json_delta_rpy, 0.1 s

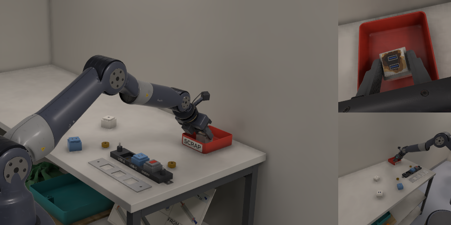R 834 188 46, 68 16 -72, 23 -97 0, 41. Base. Camera -328 -1209 772, 55 76 -34, 82 -58 3

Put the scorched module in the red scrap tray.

{"arm": {"position": {"x": -0.3, "y": -0.1, "z": -3.3}, "grip": 0.28}}
